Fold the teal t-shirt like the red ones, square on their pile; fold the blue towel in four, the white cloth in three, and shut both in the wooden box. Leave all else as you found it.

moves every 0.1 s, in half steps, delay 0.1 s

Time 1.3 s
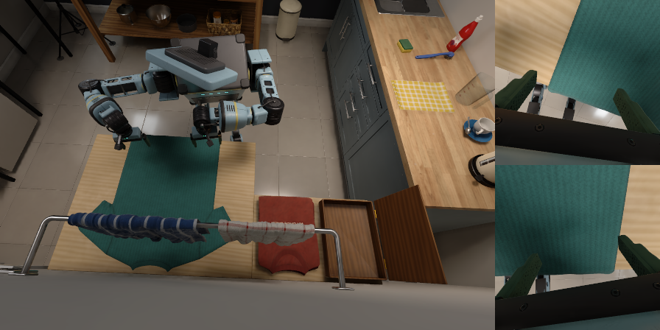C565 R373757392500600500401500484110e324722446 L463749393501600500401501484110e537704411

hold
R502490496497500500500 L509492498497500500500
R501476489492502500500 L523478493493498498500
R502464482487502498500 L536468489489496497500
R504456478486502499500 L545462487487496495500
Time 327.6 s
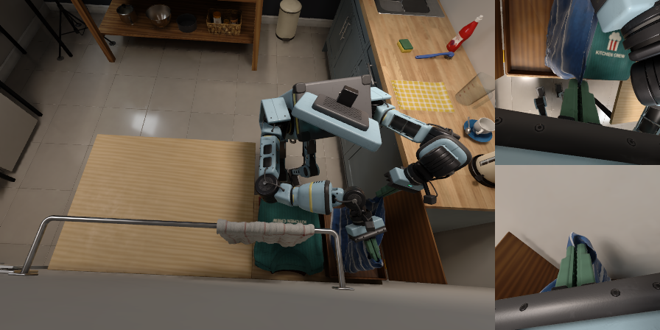C565 R621706260535537414406515469002e533717325 L629696314469593482405471512003e696686366

R541544492518500499500 L534544499488496489500
R540546493518500499500e540502499 L535544500488496489500
R538548495518500499500 L535544500489498491500
R537548493518500499500 L533544500489498491500
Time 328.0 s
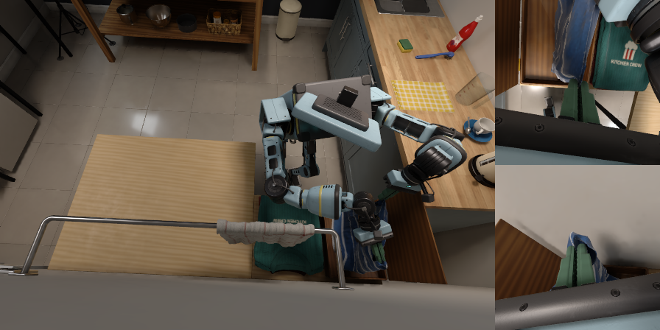C565 R630716259535549420406520471002e542719325 L637705314476593473403479512003e705689369

R536548495517500498500 L531546499488496489500
R536546495514500498500 L531544499488494487500
R533544495511500498500 L530542500492494485500
R533542495510500499500 L528540501494494484500
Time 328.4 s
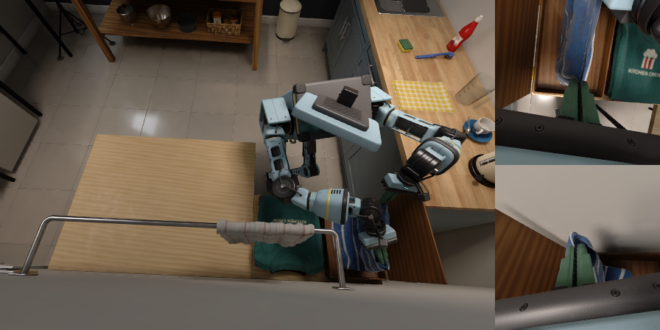C565 R637725258536557426407524473002e551721325 L642714313484592465402487511003e712693371

R530542494507500499500 L528540501492492483500
R527540494507500499500 L527538500491492484500e512500511
R524538494507500499500 L524538500492494485500
R526536496507498499500 L523534501494494487500
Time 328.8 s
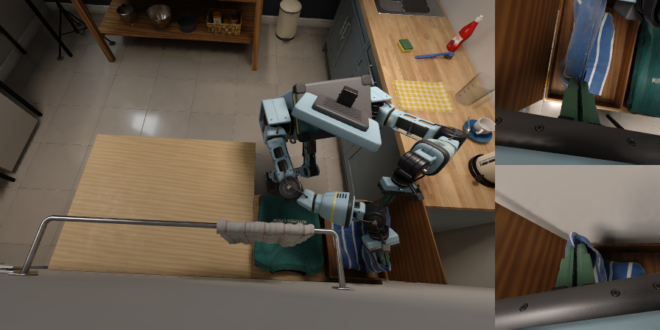C565 R644734257536562431407527475002e557724326 L649724313498591458400500506003e715695373

R523534495507500499500 L523532501496494487500
R520532495506500497500e515504505 L520528501495494488500
R516528497504500499500 L517526501495494488500
R513522496503500500500 L513522502495496491500
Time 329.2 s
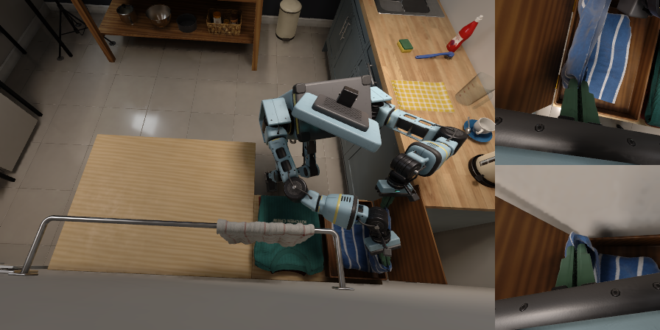C565 R649741257537565434407529476002e563726327 L653729312506589455400508502003e717696373

R507516496 L507512502497498494500
R503506497500500500500
hold
hold
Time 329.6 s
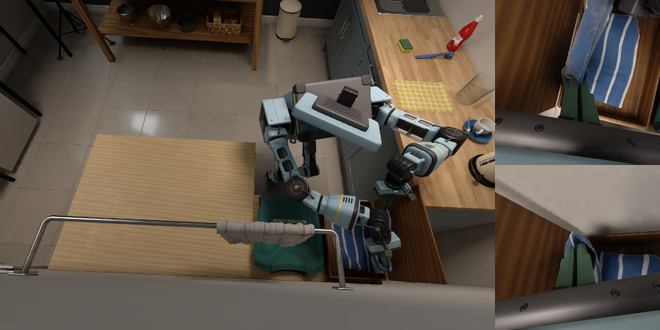C565 R651744257537566435407529477002e565727328 L655733312511588454401513500003e717697373

hold
hold
hold
hold
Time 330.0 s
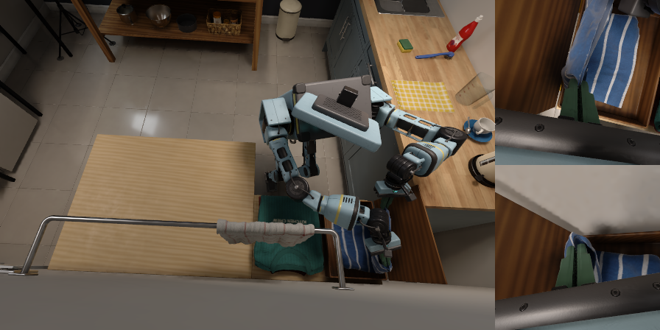C565 R651744257537566435407529477002e565727328 L655732312511588454401513500003e717697373

hold
R499506499501500499500 L496510501500498497500
R497514503504500499500 L491520502500496494500
R496520504506502500500 L487524504502494493500
R496520504506502500500 L483526505502494493500
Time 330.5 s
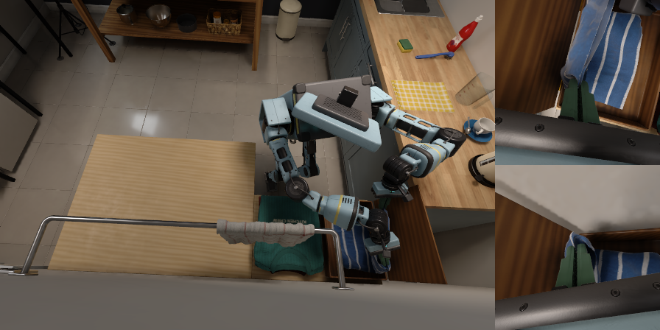C565 R650746257537568437407530477002e564727328 L654735312514588454401515498003e716697372

R493520504506504503500 L481530503500496494500
R487520504505506506500 L476532503500498494500
R483520502504506507500 L472530501e475502482
R476520500504506507500 L467532503500498497500e474504480
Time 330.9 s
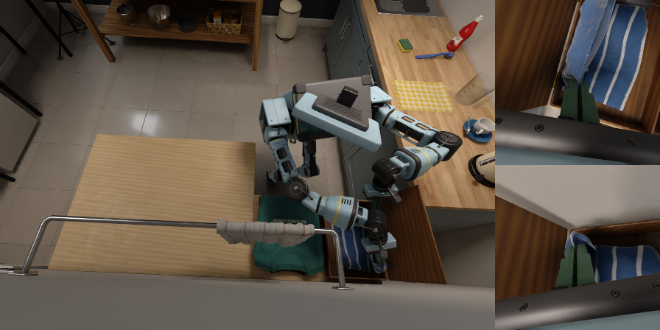C565 R649750258534571438406529481002e564729328 L650741313519587455402519496003e711698368

R470520500507506507500 L466532501e470506479
R467522500507508507500 L464534503500498497500
R467524500505508509500 L464534503
R470524500505508509500 L462532502
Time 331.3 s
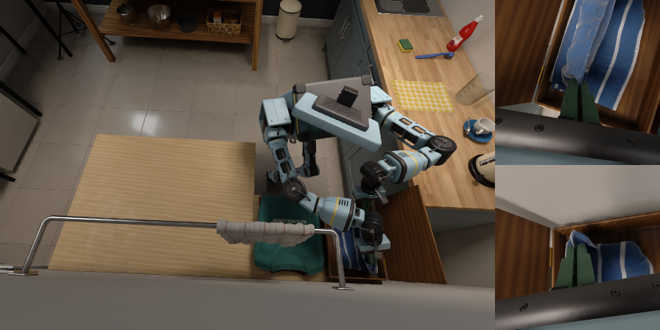C565 R642755258526575440404523488002e562730327 L642749314522587455402521494003e705700364

R473524503504508510500 L462534502
R473526503505508512500 L462534502
R474526502505508512500 L462532502501502501500
R476524503502508511500 L460532504
